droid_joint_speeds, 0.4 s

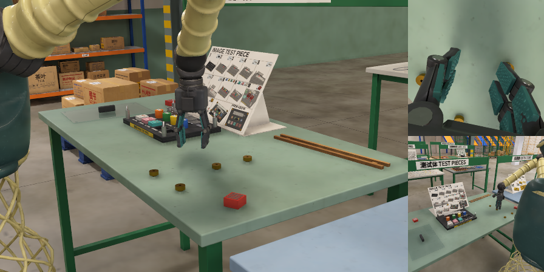R joints 157 62 1 136 -88 -54 25, 475 -391 83, 1 1 -100, 45 -89 -1, 54. Torso joints 680. Base. Camera -512 -1258 466, 74 62 -27, 64 -77 -3

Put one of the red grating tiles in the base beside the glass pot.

[0.48, -0.44, -0.94, 0.00, 0.27, 0.62, -0.25, 0.52, -0.002, 0.000, 0.000, 0.000]
